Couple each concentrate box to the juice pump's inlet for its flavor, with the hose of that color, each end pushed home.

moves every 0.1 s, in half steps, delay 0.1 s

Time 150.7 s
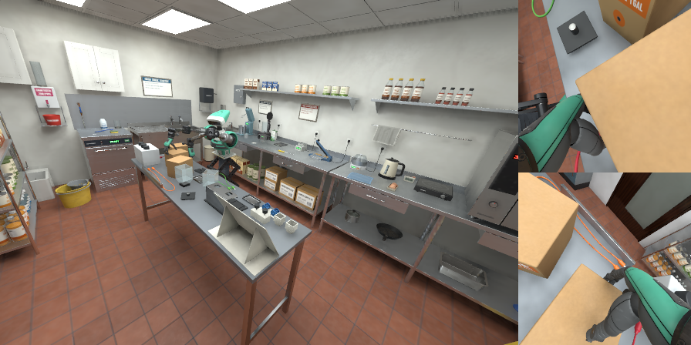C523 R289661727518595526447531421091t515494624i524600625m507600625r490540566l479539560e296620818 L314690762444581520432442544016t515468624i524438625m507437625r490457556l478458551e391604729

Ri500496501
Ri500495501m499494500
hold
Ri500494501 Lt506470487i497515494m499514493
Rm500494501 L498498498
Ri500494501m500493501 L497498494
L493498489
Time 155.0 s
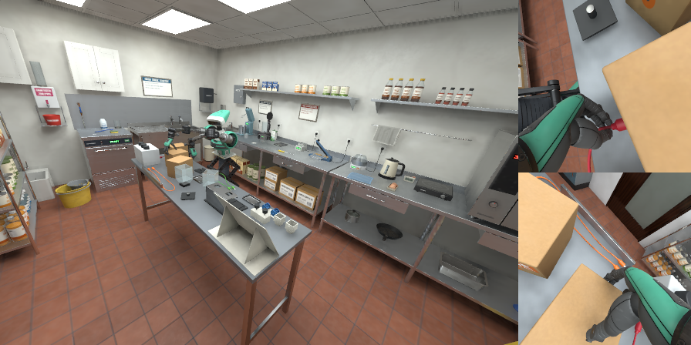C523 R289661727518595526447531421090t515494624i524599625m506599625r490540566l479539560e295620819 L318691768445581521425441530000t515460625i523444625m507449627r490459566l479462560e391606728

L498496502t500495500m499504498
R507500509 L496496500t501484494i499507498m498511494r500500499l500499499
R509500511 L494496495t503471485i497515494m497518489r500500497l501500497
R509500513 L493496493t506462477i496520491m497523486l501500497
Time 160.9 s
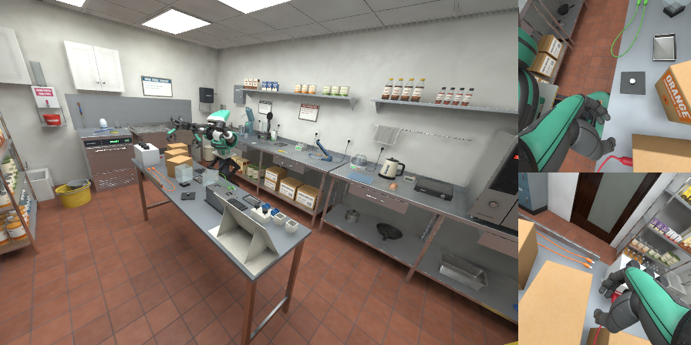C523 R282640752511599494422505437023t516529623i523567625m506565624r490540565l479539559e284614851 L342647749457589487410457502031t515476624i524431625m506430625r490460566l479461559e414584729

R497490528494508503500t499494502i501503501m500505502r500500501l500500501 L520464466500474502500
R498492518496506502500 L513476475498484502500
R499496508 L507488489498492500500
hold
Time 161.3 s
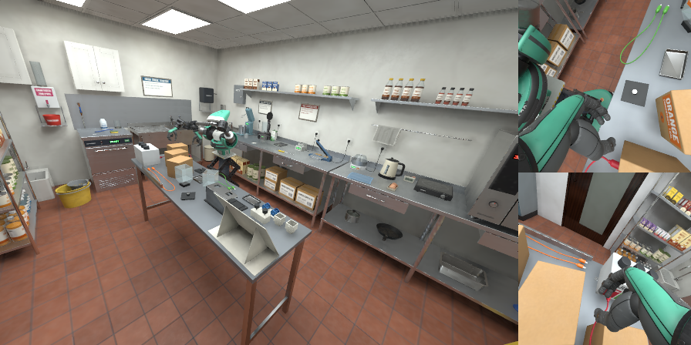C523 R281638757508599489419500442029t515525624i524569625m506569625r490540566l479539560e283615858 L345640742458589480411456487031t515476624i524431625m506430625r490460566l479461559e420583728

R500500500i500501500
hold
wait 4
R502500498
hold
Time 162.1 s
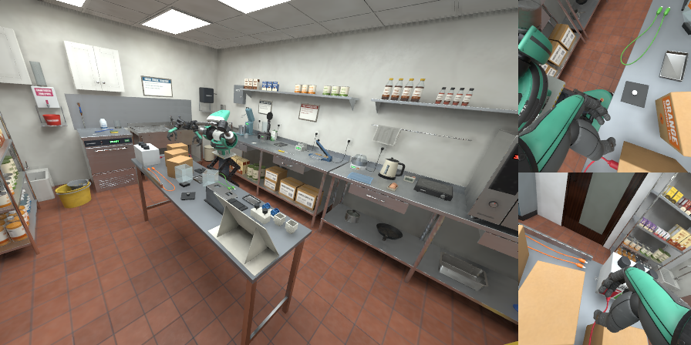C523 R281638757508599489419500441031t515524624i524570625m506570625r490540566l479539560e283615859 L346640742459589480411456487031t515476624i524431625m506430625r490460566l479461559e420583728

hold
hold
B500501500
B500505500
R500498500 B500511500
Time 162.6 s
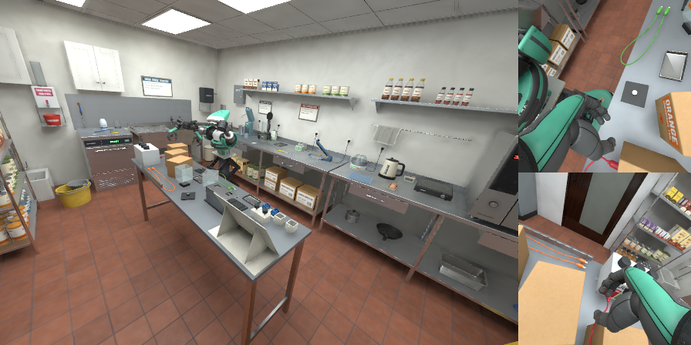C523 R281638757508599489419500441031t515524624i524570625m506570625r490540566l479539560e283615858 L346640742459589480411456487031t515476624i524431625m506430625r490460566l479461559e420583728

R502498498 B499518500
B499524500
B499529500
B499534500
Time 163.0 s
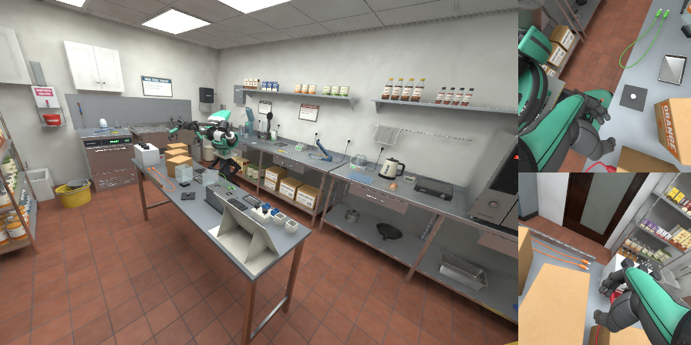C523 R286638752509599489419500441031t515524624i524570625m506570625r490540566l479539560e288615854 L350640738459589479411456487031t515476624i524431625m506430625r490460566l479461559e425583724

B498539500
B498544500
B498549500
B498553500
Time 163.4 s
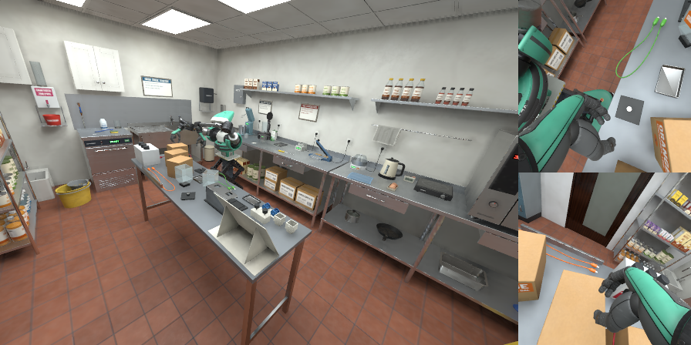C523 R297638742509599489419500441031t515524624i524570625m506570625r490540566l479539560e300615843 L362640727459589479411456487031t515476624i524431625m506430625r490460566l479461559e437583713

B498557500
B498560501
B498563500
B498565500
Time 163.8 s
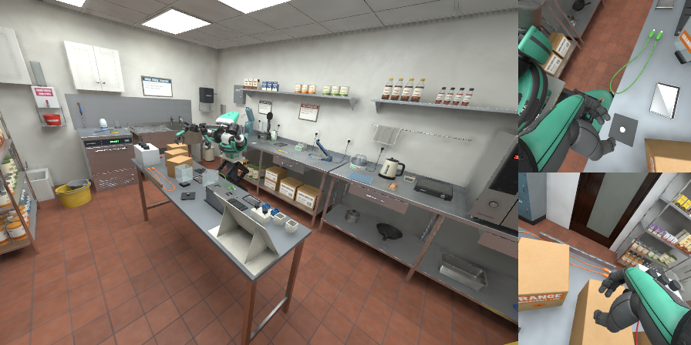C523 R315638726508599489419500441031t515524624i524570625m506570625r490540566l479539560e317615828 L379640711459589479411456487031t515476624i524431625m506430625r490460566l479461559e454583698

B498567500
B497568501
B497568500
B497568500
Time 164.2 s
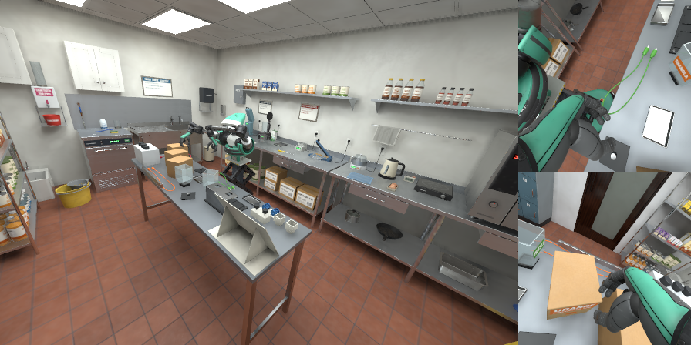C523 R335638708508599489419500441031t515524624i524570625m506570625r490540566l479539560e337615809 L399640693459589480411456487031t515476624i524431625m506430625r490460566l479461559e474583679

B498568500
B498568500
B498566500
B497564500
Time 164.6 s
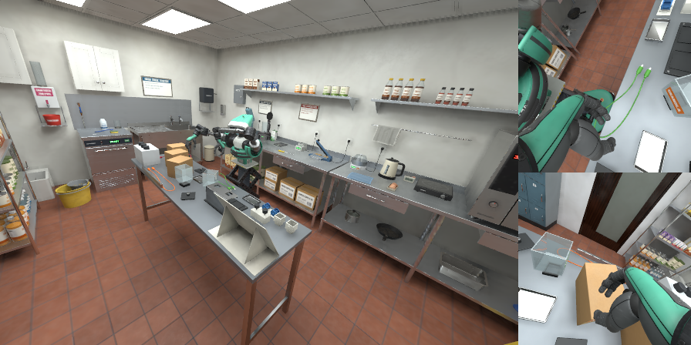C523 R356638689508599489419500441031t515524624i524570625m506570625r490540566l479539560e358615790 L420640674459589480411456487031t515476624i524431625m506430625r490460566l479461559e495583661

B497561501
B498558500
B498554500
B498550500
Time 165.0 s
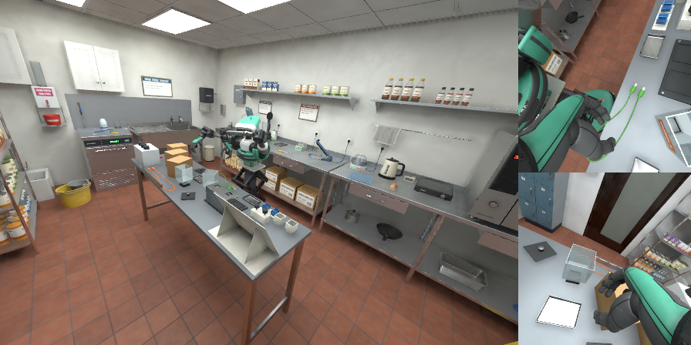C523 R375638671508599489419500441031t515524624i524570625m506570625r490540566l479539560e377615773 L439640657459589480411456487031t515476624i524431625m506430625r490460566l479461559e514583644

B498546500
B499541500
B499536500
B499531500
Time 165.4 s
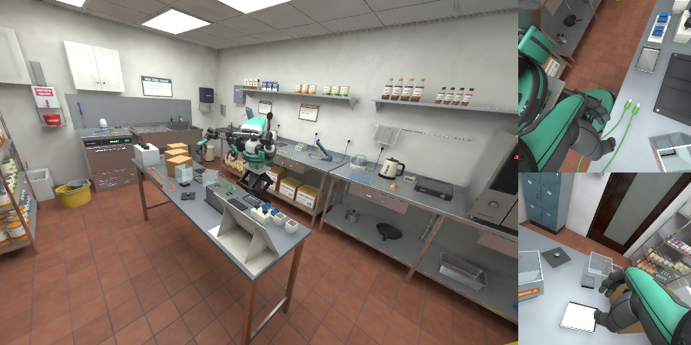C523 R389638658508599489419500441031t515524624i524570625m506570625r490540566l479539560e391615760 L454640644459589480411456487031t515476624i524431625m506430625r490460566l479461559e528583630

B499525500
B499519500
B499513500
B500507500
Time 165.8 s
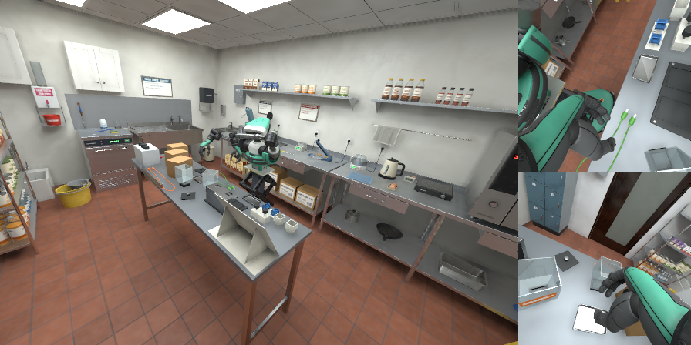C523 R397638651508599489419500441031t515524624i524570625m506570625r490540566l479539560e399615753 L462640636459589480411456486031t515476624i524431625m506430625r490460566l479461559e536583623

hold
hold
hold
hold
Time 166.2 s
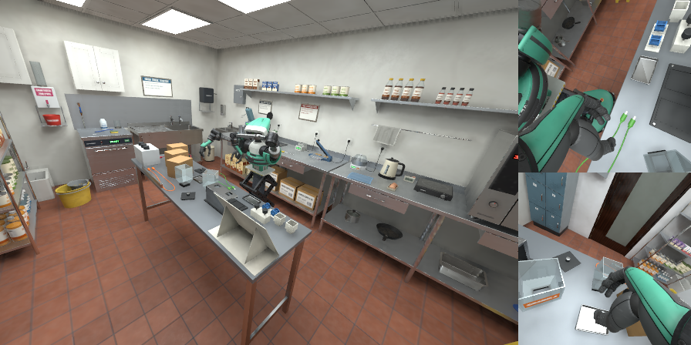C523 R398638650508599489419500441031t515524624i524570625m506570625r490540566l479539560e400615752 L463640635459589480411456487031t515476624i524431625m506430625r490460566l479461559e537583622

hold
L500516500500496498500
L498536500501490494500
L494564499503484488500
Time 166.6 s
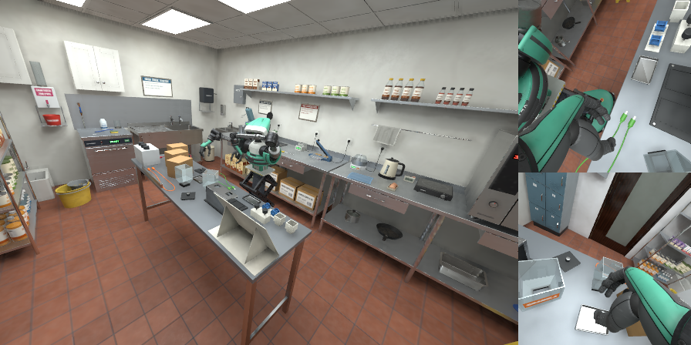C523 R398638650508599489419500441031t515524624i524570625m506570625r490540566l479539560e400615752 L463641635459589479411456486031t515476624i524431625m506430625r490460566l479461559e537583622

L494584499504480484500
L494600499506476481500
L494604499506474481500e446538494
L494608499508472481500e444544496
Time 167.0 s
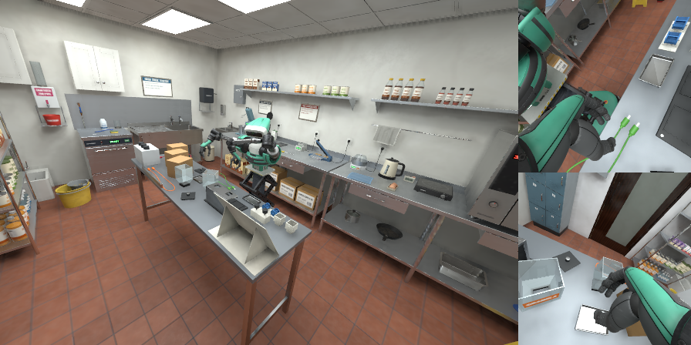C523 R398638650508599489419500441031t515524624i524570625m506570625r490540566l479539560e400615752 L462657635472593477410466472031t515476624i524431625m506430625r490460566l479461559e528589620

L494606499508472483500
L494600499508474485500
L494590499508478485500
L496568500507484489500
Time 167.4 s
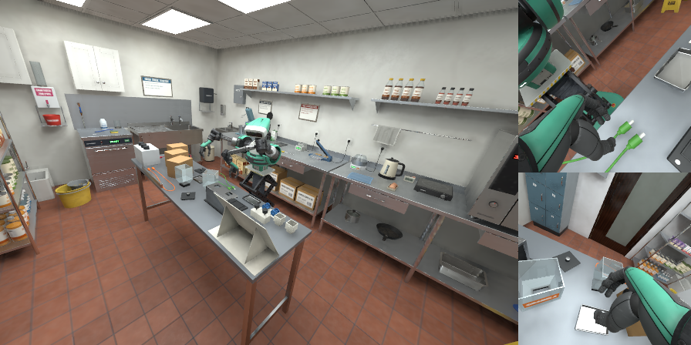C523 R398638650508599489419500441031t515524624i524570625m506570625r490540566l479539560e400615752 L461679635489597478414480453031t515476624i524431625m506430625r490460566l479461559e517599619

L498544500505488494500
L502520500502494498500
hold
hold
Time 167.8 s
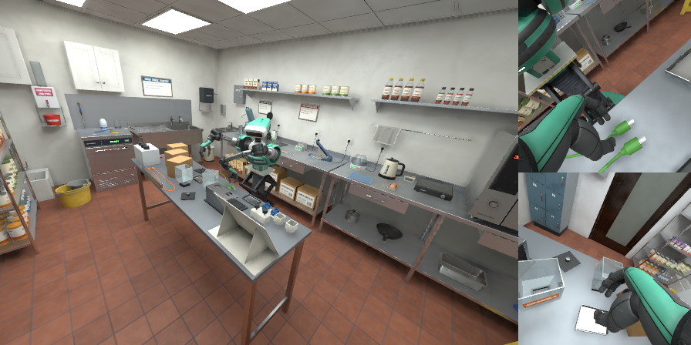C523 R398638650508599489419500441031t515524624i524570625m506570625r490540566l479539560e400615752 L461690635497598481418487445031t515476624i524431625m506430625r490460566l479461559e513606619

hold
hold
hold
L498500500
L498500498
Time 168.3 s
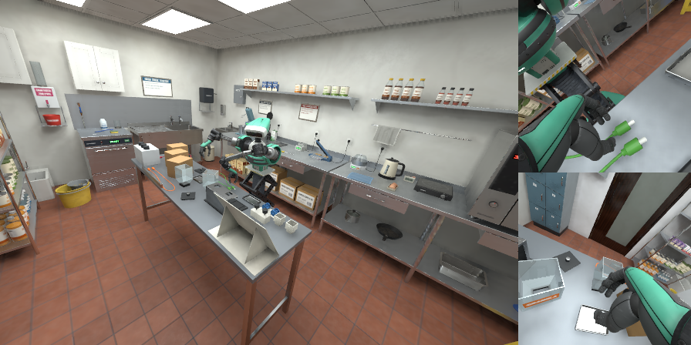C523 R398638650508599489419500441031t515524624i524570625m506570625r490540566l479539560e400615752 L461690635497598482417487445031t515476624i524431625m506430625r490460566l479461559e513606618

hold
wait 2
L502500500
L504504498
L507506495498500500500
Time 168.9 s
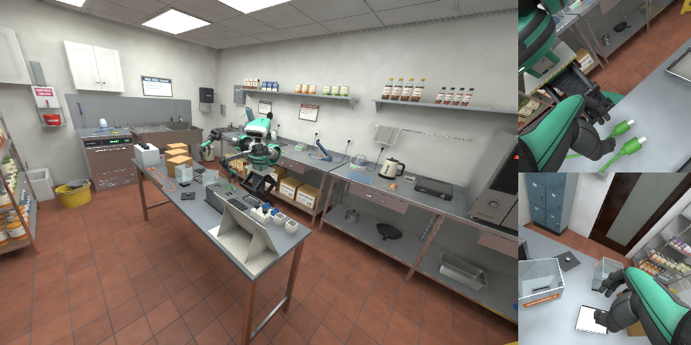C523 R398638650508599489419500441031t515524624i524570625m506570625r490540566l479539560e400615752 L461690634497598482417487445031t515476624i524431625m506430625r490460566l479461559e513606619

L507508495
L505508494
L507508495
L507508495
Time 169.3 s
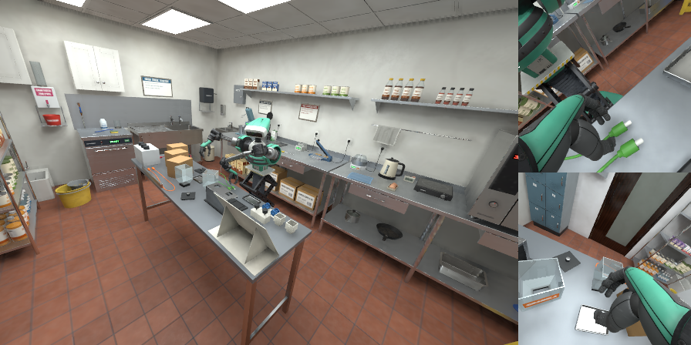C523 R398638650508599489419500441031t515524624i524570625m506570625r490540566l479539560e400615752 L462692633497598481417487445031t515476624i524431625m506430625r490460566l479461559e513607618

L507508495
L507508495498500498500
L507508495
L504508496
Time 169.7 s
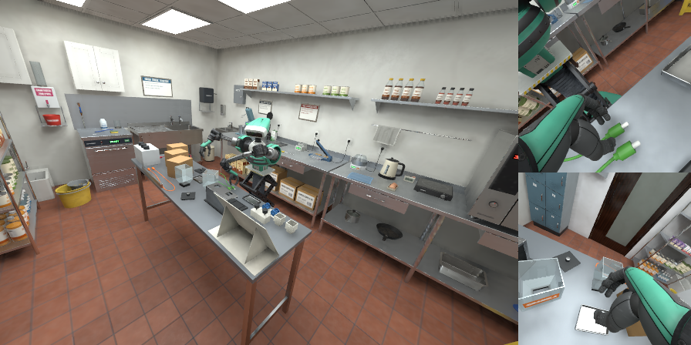C523 R398638650508599489419500441031t515524624i524570625m506570625r490540566l479539560e400615752 L463693632498598480417487445031t515476624i524431625m506430625r490460566l479461559e514608617

L504510496
L504510498
L502510498
L500510500
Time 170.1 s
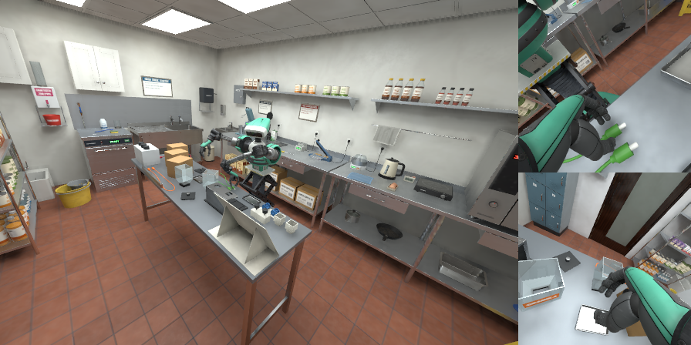C523 R398638650508599489419500441031t515524624i524570625m506570625r490540566l479539560e400615752 L464695631498598480417487445031t515476624i524431625m506430625r490460566l479461559e514609617

L502512502
L504510504
L504510502
L504510502
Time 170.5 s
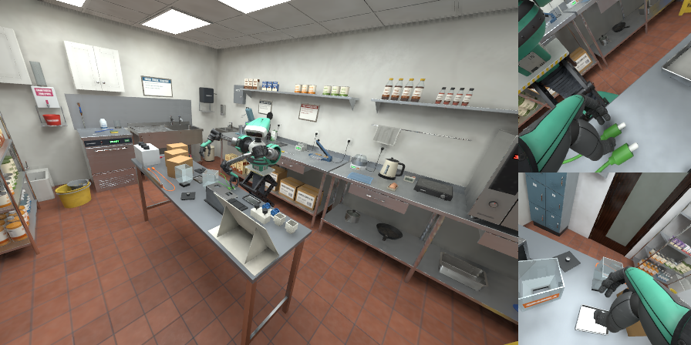C523 R398638650508599489419500441031t515524624i524570625m506570625r490540566l479539560e400615752 L464698632498598480417487445031t515476624i524431625m506430625r490460566l479461559e513610617

L504512502
L502510502
L502510500
L500512500
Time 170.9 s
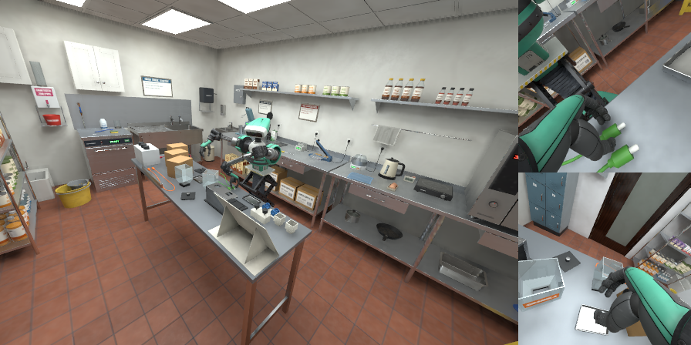C523 R398638650508599489419500441031t515524624i524570625m506570625r490540566l479539560e400615752 L465700632498598480417487445031t515476624i524431625m506430625r490460566l479461559e513611617

L500512500
L500498500
hold
Lm500498501
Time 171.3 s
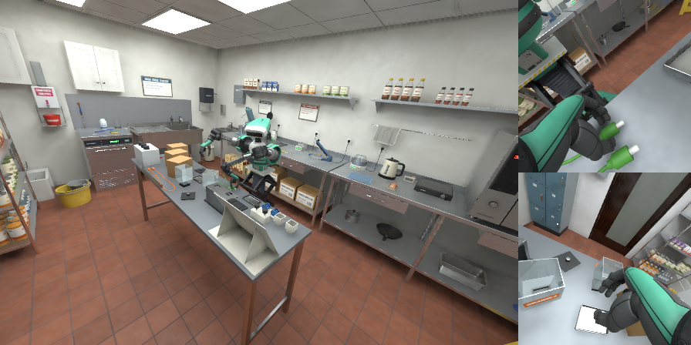C523 R398638650508599489419500441031t515524624i524570625m506570625r490540566l479539560e400615752 L465701632498598480417487445031t515476624i524431625m506431625r490460566l479461559e513611617

hold
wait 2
L500500500t500499500i500502500m500501500
Lt500496500i500504500m500504500
Li500504500
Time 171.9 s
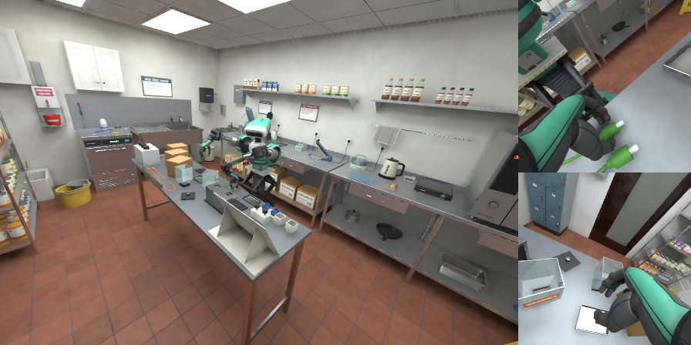C523 R398638650508599489419500441031t515524624i524570625m506570625r490540566l479539560e400615752 L465701632498598480417487445031t515476624i524431625m506430625r490460566l479461559e513611616

Lt500496500i500504500m500504500
L500500500t500497500i500504500m500504500
Lt500497500i500504500m500504500
Lt500501500m500504500
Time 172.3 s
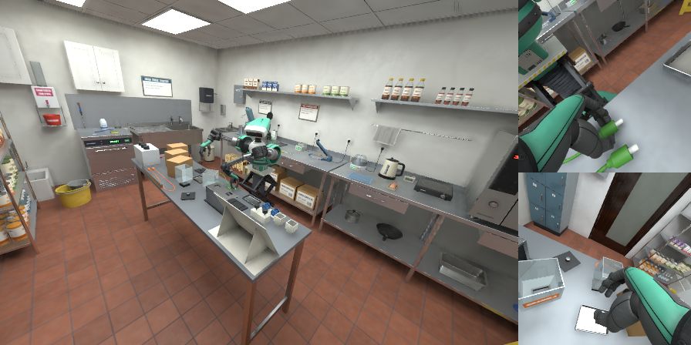C523 R398638650508599489419500441031t515524624i524570625m506570625r490540566l479539560e400615752 L465701632498598480417487445021t515472624i524436625m506435625r490460566l479461559e513611617

Li500499500m500504500
Li500499500m500505500
Lt500495499i500503499m500501499
Lt501484496i499509498m499505497r500500498l500500499
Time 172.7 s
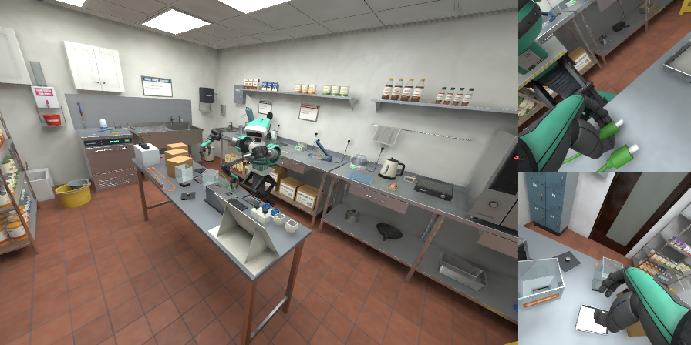C523 R398638650508599489419500441031t515524624i524570625m506570625r490540566l479539560e400615752 L465701632498598480417487445021t515474624i524436625m506440625r490460566l479461559e513611617

Lt502474491i498513496m499509495r500500497l500500497
Lt503472490i498513495m499512494
Li498514495m500513494r500500497l501499497
Lr500500497
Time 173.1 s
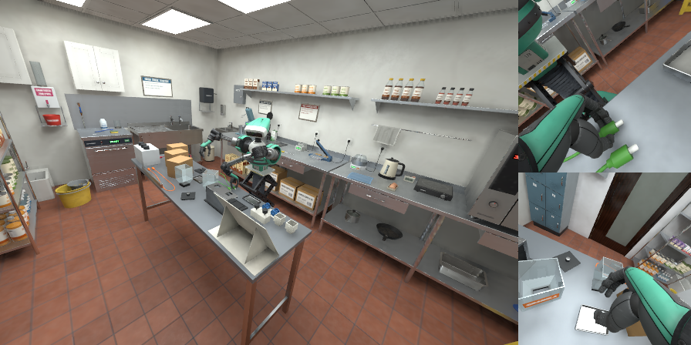C523 R398638650508599489419500441031t515524624i524570625m506570625r490540566l479539560e400615752 L465701632498598480417487445016t515470624i524439625m506439625r490460563l479461557e513611617

Ll501499498
Lr500500497l500500498
hold
Lr500499497l500500498
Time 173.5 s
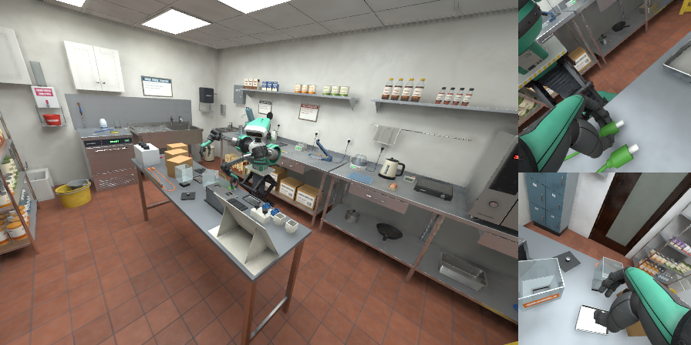C523 R398638650508599489419500441031t515524624i524570625m506570625r490540566l479539560e400615752 L465701632498598480417487445016t515470624i525440625m508440625r490460560l479460554e513611617

hold
hold
L505488494498506502500t504473490r499499499l500499499
L512474485498512504500
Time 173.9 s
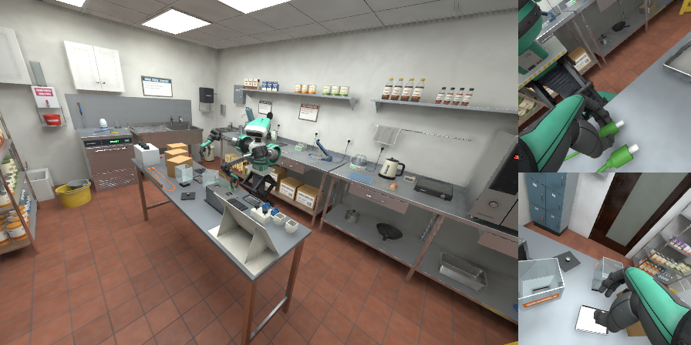C523 R398638650508599489419500441031t515524624i524570625m506570625r490540566l479539560e400615752 L465701632498598480417487445016t515470624i525440625m508440625r490459557l479460552e513611617

L521460470497520508500
L529452455497526510500m498513494r500499499l500499499
L536448443497530510500
R504500498 L539448438497530510500e579484474
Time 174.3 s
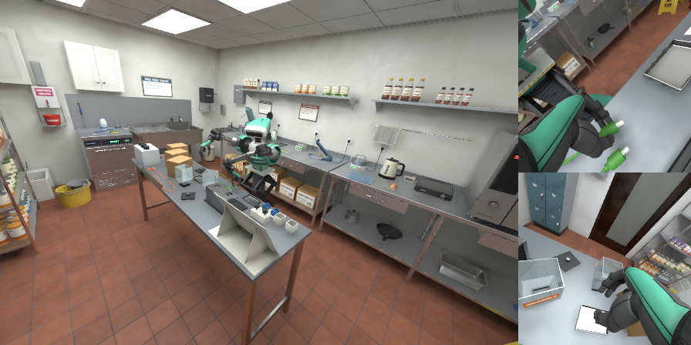C523 R398638650508599489419500441031t515524624i524570625m506570625r490540566l479539560e400615752 L469692625489597479411481459016t515470624i525440625m507439625r490458556l478458551e520606614

R519504496 L539450436497532510500e585492475
R537508490 L539452434497532512500e582490482
R566514483 L539456432497532512500
R587520477 L539456432497530512500
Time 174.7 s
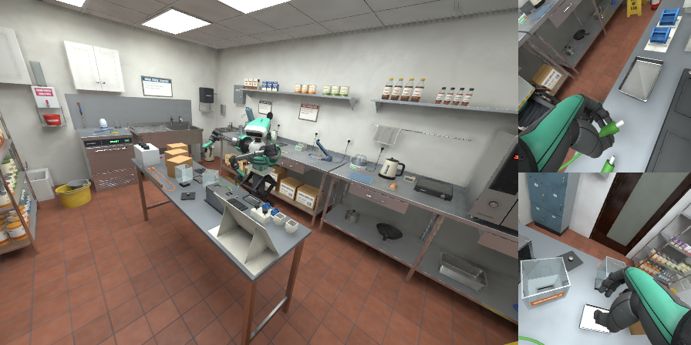C523 R403639649508599489419500441031t515524624i524570625m506570625r490540566l479539560e400615750 L477682611476595481406472481016t515470624i525440625m507440625r490457556l478458551e537602610

R601530474 L539458432499530510500
R604534471 L540458430499530510500
R604540471 L537460432501530510500
R602546468498498498500 L534464439501528510500
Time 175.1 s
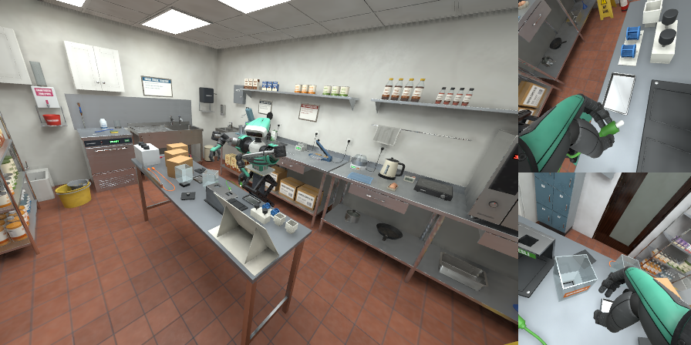C523 R424645643508599489419500441031t515524624i524570625m506570625r490540566l479539560e401614741 L484674597465593486407464502016t515470624i525440625m507440625r490457556l478458551e555602609

R598554470 L525472452501522508500e554526500
R594560470 L517482470499514506500t505473490i497513495
R586570471 L508492485
R576578470
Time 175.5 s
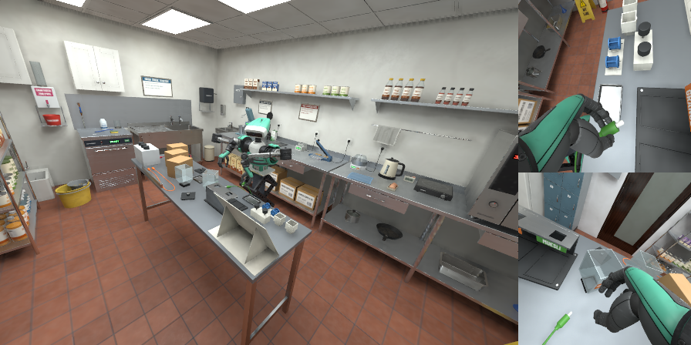C523 R444657637509599488419500441031t515524624i524570625m506570625r490540566l479539560e405615727 L489669589458590493410459514016t515470624i524439625m507439625r490457556l478458551e567607609

R557590472
R539600474
R516602480
R500596484498498500500
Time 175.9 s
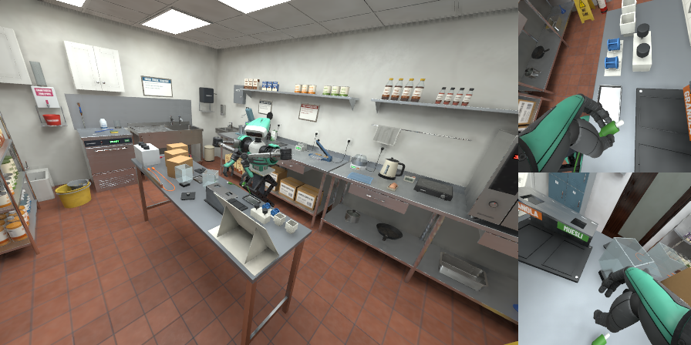C523 R455676631509599488420500441031t515524624i524570625m506570625r490540566l479539560e410622715 L489668589458590492410459514016t515470624i524439625m507440625r490457556l478458551e568607609

R491574489
R492550495
R496522500
R498506500
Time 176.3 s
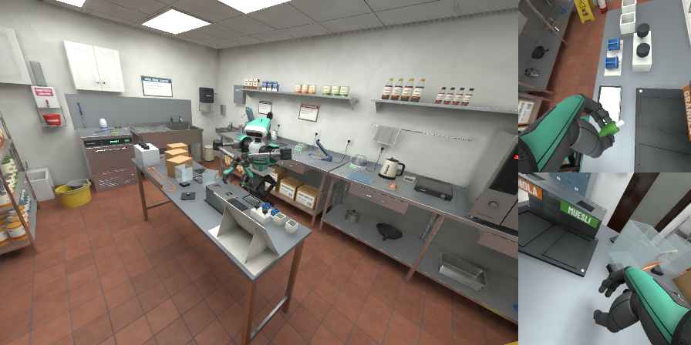C523 R453690629509599488420500440031t515524624i524570625m506570625r490540566l479539560e411629713 L489668589458590492410459514016t515470624i524439625m507440625r490457556l478458551e568607609

hold
R500500500
Lt501484493i498509497m499508497
Li498509497
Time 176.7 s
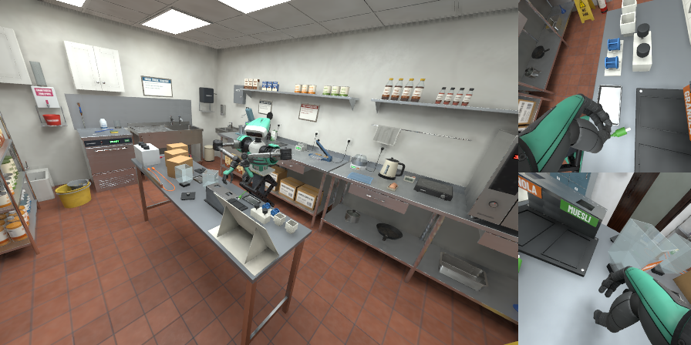C523 R453690629509599488420500440031t515524624i524570625m506570625r490540566l479539560e411629713 L489668589458590492410459514000t517454619i523446623m506450620r490457556l478458551e568607609

Lt498512505i501495502m501493505r500501505l501502504
Lt499508505i501499502m501497505r500502510l501503509
Lt499505504r500502509
Lt499498502i500503501m500503501
